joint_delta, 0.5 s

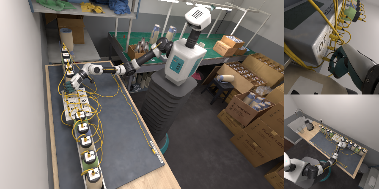R joints 33 25 74 49 -40 -103, 700 -415 133, 81 -43 -39, 47 88 2, 0, tips 17 38 106, 19 52 108, 7 46 62, -10 43 56, -22 42 51. Torso joints 427. Base. Camera 952 340 870, -62 -39 -68, -67 71 21

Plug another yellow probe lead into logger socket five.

R494500510494500507510t500492502i498514500m500498507r500498510l501498508 B500500500
